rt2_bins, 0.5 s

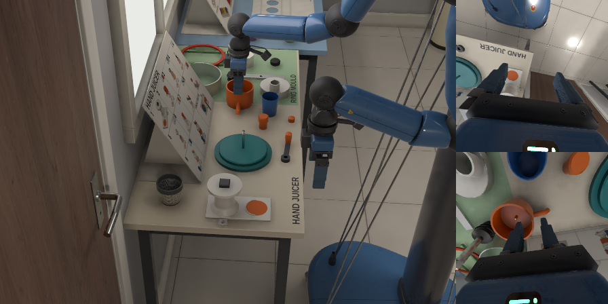R 497 -380 869, 0 0 -100, 6 100 0, 36. L 305 176 992, 0 0 -100, 0 100 0, 94. Base. Camera 509 1350 1984, 1 -78 -63, -100 -2 1

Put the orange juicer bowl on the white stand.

0 128 129 99 128 128 126 157 128 128 128 128 128 128 0 128 128 128
